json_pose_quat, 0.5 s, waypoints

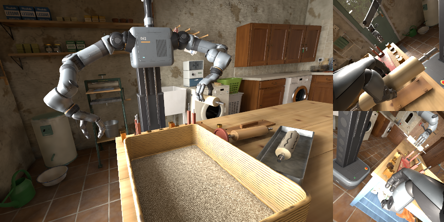R 387 -414 873, 1 1 -100, -3 100 1, 33, tips 16 22 123, 26 72 125, 6 71 125, -15 72 121. L 436 181 986, -1 1 -100, 0 100 1, 40, tips 17 -18 124, 26 -74 125, 6 -75 125, -15 -75 121. Base. Camera 1149 -296 1163, -91 31 -28, 34 94 -6
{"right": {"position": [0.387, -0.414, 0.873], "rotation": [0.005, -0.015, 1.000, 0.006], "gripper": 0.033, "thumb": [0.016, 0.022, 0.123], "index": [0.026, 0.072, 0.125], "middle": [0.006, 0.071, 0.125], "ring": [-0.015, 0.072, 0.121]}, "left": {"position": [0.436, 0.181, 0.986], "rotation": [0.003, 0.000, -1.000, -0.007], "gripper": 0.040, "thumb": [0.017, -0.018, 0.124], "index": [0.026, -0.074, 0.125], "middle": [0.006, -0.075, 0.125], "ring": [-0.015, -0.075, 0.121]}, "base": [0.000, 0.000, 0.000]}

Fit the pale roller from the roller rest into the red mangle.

{"right": {"rotation": [0.006, -0.015, 1.000, 0.006], "thumb": [0.016, 0.022, 0.124], "ring": [-0.015, 0.071, 0.121]}, "left": {"position": [0.448, 0.122, 1.023], "rotation": [0.005, 0.184, -0.983, -0.008], "gripper": 0.025, "thumb": [0.023, -0.067, 0.102], "index": [0.023, -0.045, 0.115], "middle": [0.006, -0.057, 0.119], "ring": [-0.014, -0.066, 0.119]}}
